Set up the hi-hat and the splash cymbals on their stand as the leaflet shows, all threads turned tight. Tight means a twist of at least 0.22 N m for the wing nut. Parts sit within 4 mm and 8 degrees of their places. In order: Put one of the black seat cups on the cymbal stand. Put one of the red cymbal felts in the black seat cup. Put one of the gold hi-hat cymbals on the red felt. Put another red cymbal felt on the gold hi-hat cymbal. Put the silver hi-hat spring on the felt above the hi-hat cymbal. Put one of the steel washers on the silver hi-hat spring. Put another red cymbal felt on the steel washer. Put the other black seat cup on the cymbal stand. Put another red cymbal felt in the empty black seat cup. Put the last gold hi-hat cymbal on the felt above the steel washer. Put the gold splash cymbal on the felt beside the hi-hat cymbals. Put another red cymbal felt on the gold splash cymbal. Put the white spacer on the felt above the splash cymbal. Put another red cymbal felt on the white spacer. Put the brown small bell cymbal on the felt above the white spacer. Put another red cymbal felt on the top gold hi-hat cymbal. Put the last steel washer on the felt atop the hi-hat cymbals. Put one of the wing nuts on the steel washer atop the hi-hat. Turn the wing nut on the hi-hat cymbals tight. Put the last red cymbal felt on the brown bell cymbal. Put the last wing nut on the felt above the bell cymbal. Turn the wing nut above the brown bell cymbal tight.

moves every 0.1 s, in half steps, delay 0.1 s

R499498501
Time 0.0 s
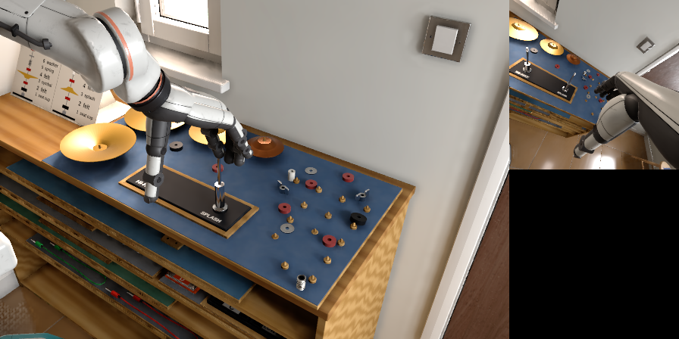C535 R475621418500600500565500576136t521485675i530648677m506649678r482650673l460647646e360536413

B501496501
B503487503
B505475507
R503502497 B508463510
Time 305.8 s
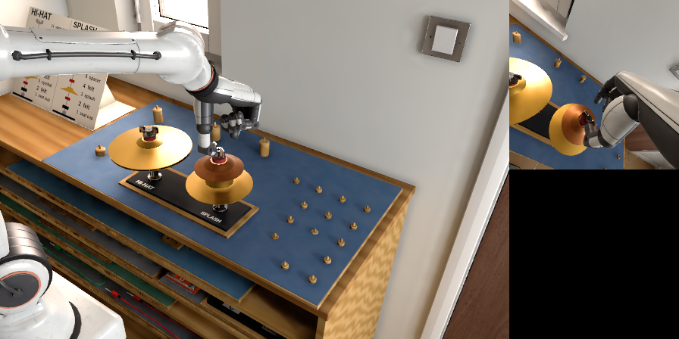C535 R486640471502600502556497583040t520525669i522609672m509562603r486558588l469557580e387566380

R487500544500492500500i500504502m500500501r500500503l500500502
R494500551500490500500t501500501r500500503l500500502
R512500544501490499500i500503501l501500502
R529500530503490500500t499500500r500499502
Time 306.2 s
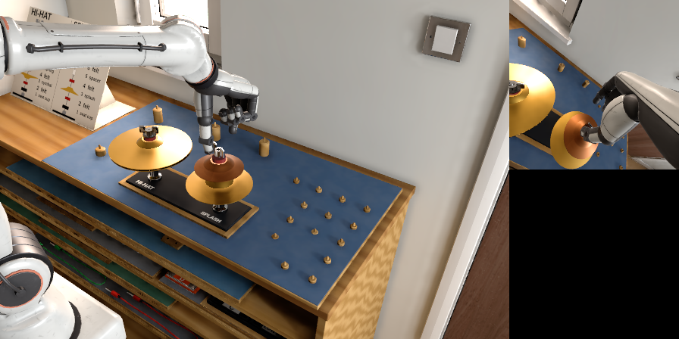C535 R485640479502600501552498586045t522520677i521612677m508561605r486558592l469556582e392565383

R539498515503490500500t500503500l501499501
R541498493501490499500t498504499l501499501
R534500472501490499500t496503499
R517500458501488499500t495502499
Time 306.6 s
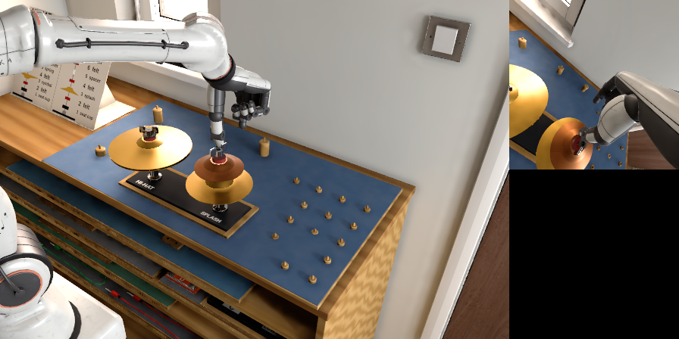C535 R492640483502600502545498589046t525520677i521613678m508561605r486557594l470556584e399564388

R496500453500488500500t495499500
R475500460500490500500t496497500
R459500473500490500500t498495501
R452500494499490501500
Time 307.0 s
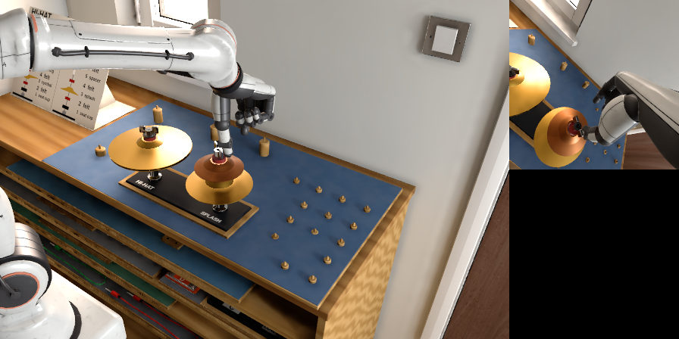C535 R492640475502600502538497593042t519524676i521613678m508561605r486557594l470555584e396564387

R453500515499490501500t501495501
R466500534500490503500t503497500
R478500541501490501500t505499500
R490500530
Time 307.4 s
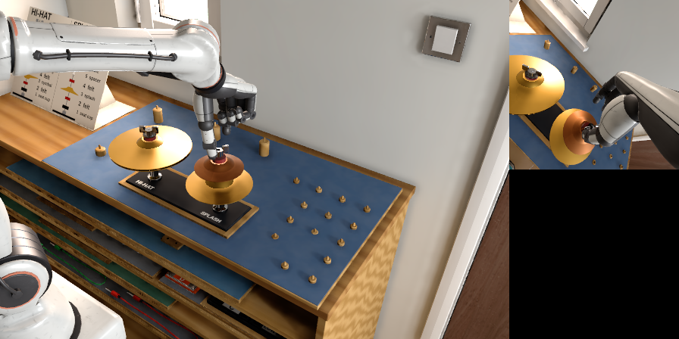C535 R483641477502600502530497595050t517516677i521613678m508561605r486557594l470555584e392564384

Rt505505500
Rt503506500
Rt503507500
R501500501500500500500t501507500
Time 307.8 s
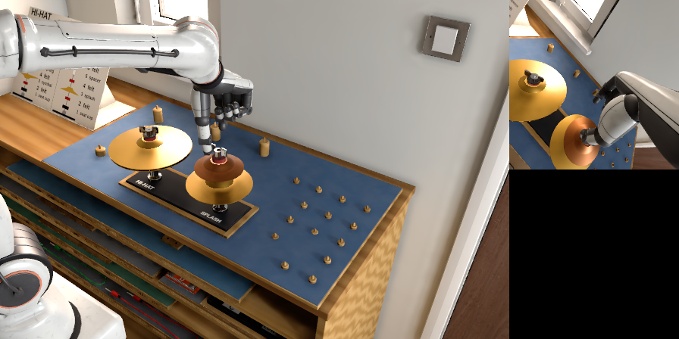C535 R481641481502600503528497596050t522516677i521613678m508561605r486557594l470555584e394564385

R506500506500498500500
R518498519500494500500t500505500
R532498524500492500500
R539500515500490500500t499505500
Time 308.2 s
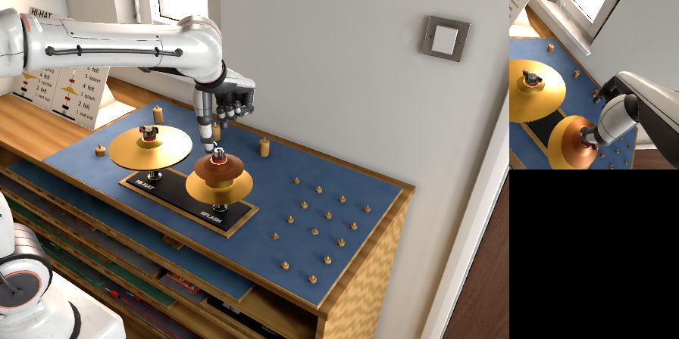C535 R483641483501600503526497597047t524519677i521613678m508561605r486557594l470555584e396564387

R541500493500488500500t497504500
R531500472500488500500t496502500
R517500458500490500500t495499500
R496500453501490499500t496497500
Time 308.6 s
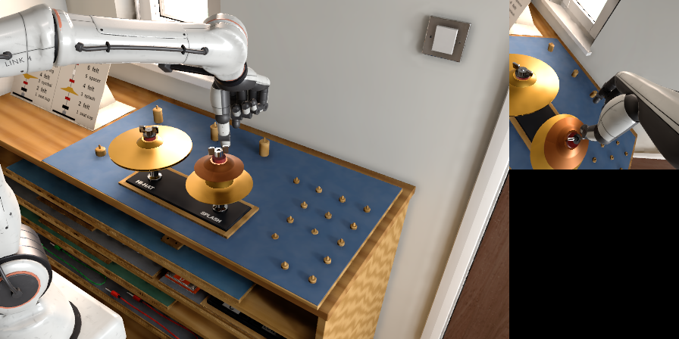C535 R491641483501600502518498598041t524525677i521613678m508561605r486557594l470555584e403564392

R476500459500490500500t497495500
R456500473500490500500t499494500
R451500492499490501500t500494500
R453500515499490501500t502494500
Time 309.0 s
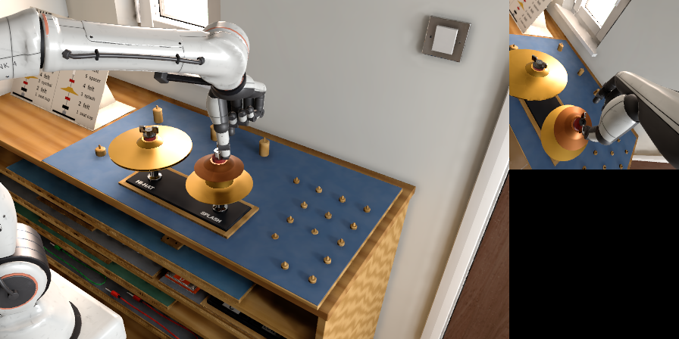C535 R487641475501600503511497599043t518523676i521613678m508561605r486557594l470555584e398564389

R464500532499490501500
R481498544500490503500t505500500
R502498545501490501500
R524500536501490501500t503507500
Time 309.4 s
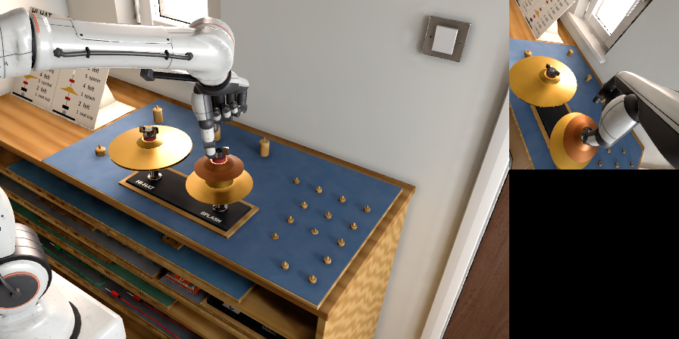C535 R479641480501600502503498600053t520513677i521613678m508561605r486557594l470555584e398564388

R537500517500490500500t499508500
R545500498501488499500t496508499
R540500478503488500500t493506499
R526502461501490499500t493502499
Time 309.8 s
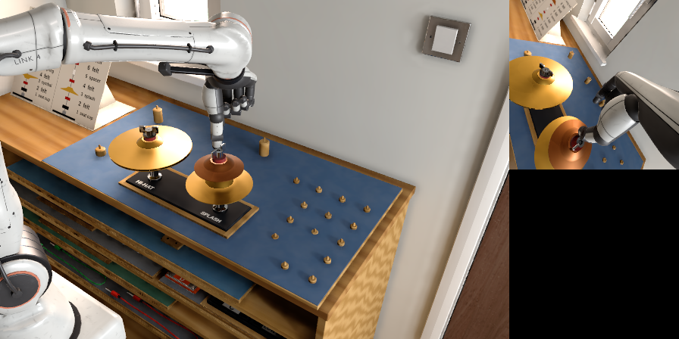C535 R485641485500600502495498600045t527521676i521613678m508561605r486557594l470555584e406564394

R506502452501490499500t494498500
R484500455500488500500t496495501
R465500467499488501500t499494501
R452498485499490501500t501494501
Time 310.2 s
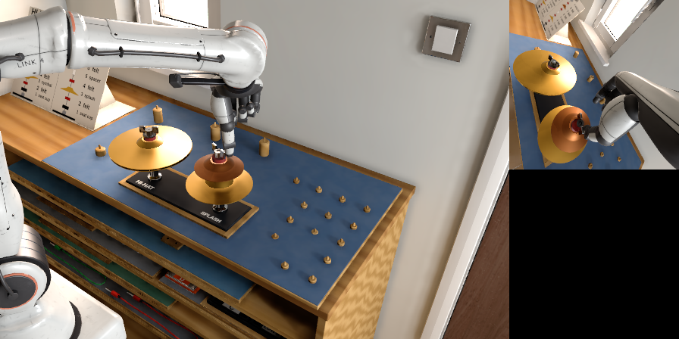C535 R486641476500600503487497599041t518525676i521613678m508561605r486557594l470555584e406564393

R450500504499490501500t503495501
R460500525499490501500t505497500
R477500539500490500500t506500500
R497498545500490500500t505503500
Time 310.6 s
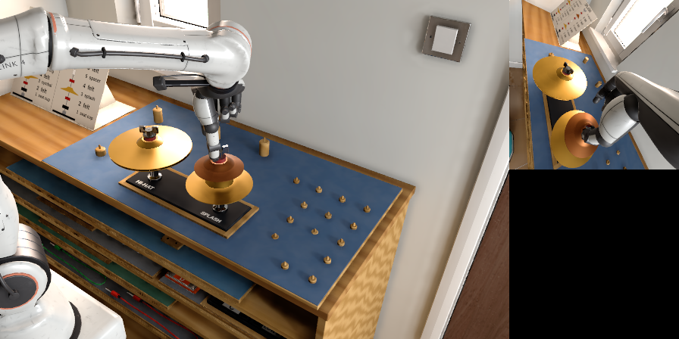C535 R477641476500600503479497598051t518515677i521613678m508561605r486557594l470555584e402564391

R516498540501490501500t502507500
R535500524501490501500t498508500
R544500505501490499500t494508500
R544500482501490499500t493505500
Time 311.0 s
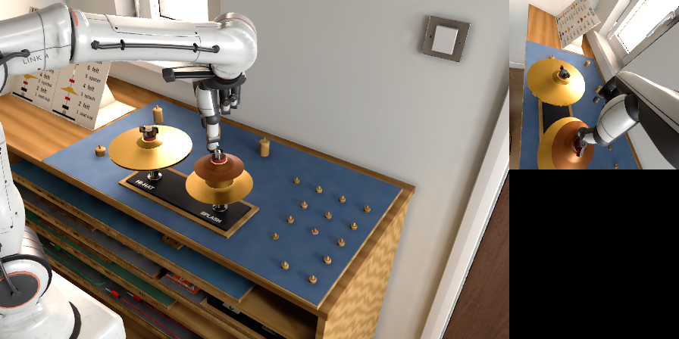C535 R479641484499600502472498596048t528518677i521613678m508561605r486557594l470555584e409564396

R532500464500488500500t493501500
R512502452500488500500t494497500
R489502452500490500500t497495500
R469500460500490500500t499494500
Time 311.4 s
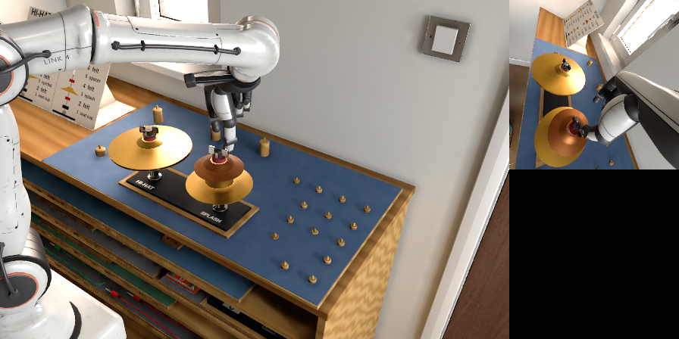C535 R485641479500600503464497593040t519525677i521613678m508561605r486557594l470555584e413565397

R456498478500490500500t502494500
R452498499499490501500
R456500518499490501500t505498500
R470500535499490501500
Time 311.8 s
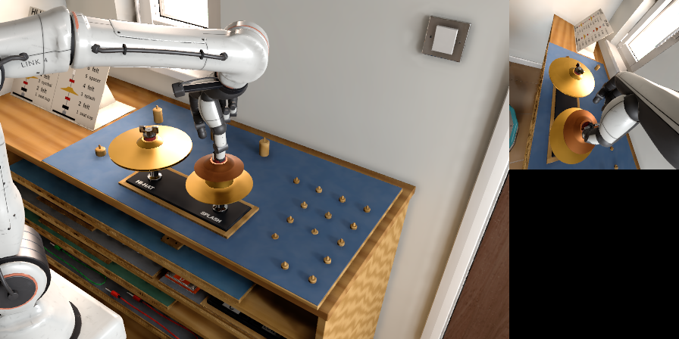C535 R477641474500600503457497590049t516517676i521613678m508561605r486557594l470555584e407564394

R488498542499490501500t505505500
R512498541501490501500t502507500
R522500531501490501500t498508500
R518500516t493507500
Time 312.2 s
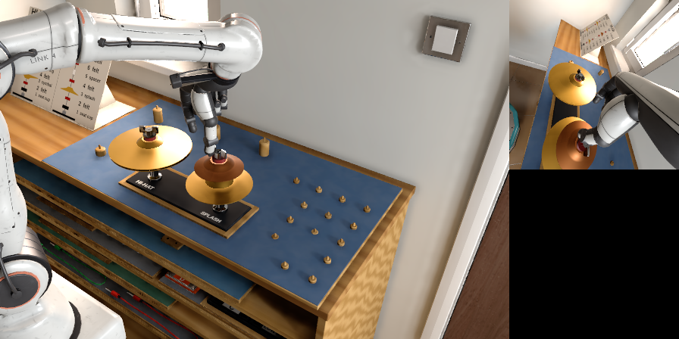C535 R474641481499600502451498587051t529515677i521613678m508561605r486557594l470555584e411565397

R508500506t493505499
Rt494502499
Rt495500500
Rt495498500
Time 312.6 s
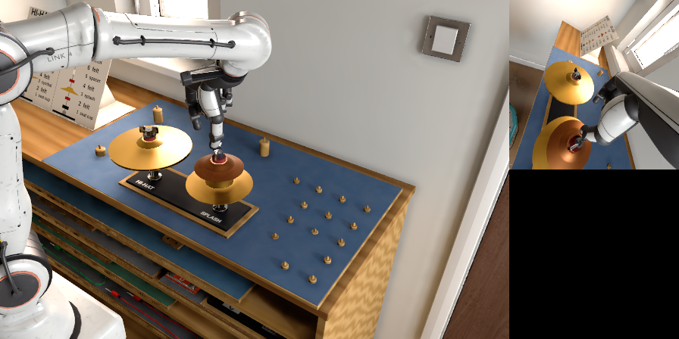C535 R476641484499600502448498586042t523524676i521613678m508561605r486557594l470555584e414565399

Rt496497500
Rt497497500
Rt498496500
hold
